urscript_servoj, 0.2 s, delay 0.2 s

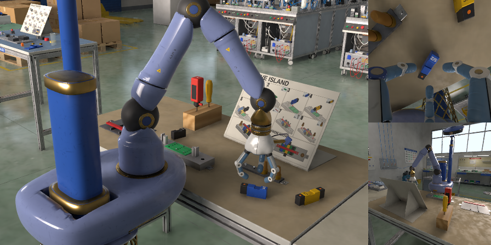R joints 19 24 -29 126 21 34 92, 317 -253 73, 1 0 -100, -91 -41 -1, 58, tips 0 -37 138, 32 18 139, -32 18 138. Torso joints 577. Base. Camera -710 -935 716, 67 65 -36, 70 -71 0
servoj([0.3370, 0.4171, -0.5090, 2.2043, 0.3711, 0.5989, 1.6051])
rq_move(150)
set_thumb([0.000, -0.037, 0.138])
set_index([0.032, 0.018, 0.139])
set_middle([-0.032, 0.018, 0.138])
set_torso([0.577])
set_base([0.000, 0.000, 0.0000])

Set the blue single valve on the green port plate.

servoj([0.3826, 0.5031, -0.4546, 2.2119, 0.4391, 0.5089, 1.5493])
set_index([0.032, 0.019, 0.139])
